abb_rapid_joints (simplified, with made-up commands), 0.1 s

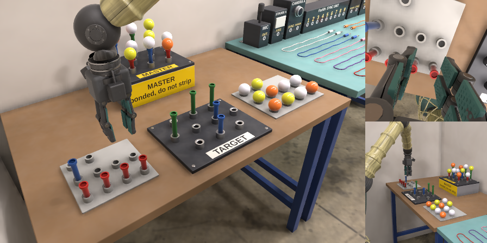R joints 136 -6 38 89 -26 -54 66, 731 153 132, -1 0 -100, -30 -96 0, 39. Torso joints 508. Camera 257 476 514, 54 -63 -56, -78 -63 -4
MoveAbsJ [135.8,-6.3,37.5,88.7,-26.3,-54.4,65.6], v10, fine, tool0;
g_MoveTo 38.9;
Set_torso [508.2];

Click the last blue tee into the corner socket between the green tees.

MoveAbsJ [132.3,-10.4,38.3,80.8,-25.5,-56.9,65.7], v400, fine, tool0;
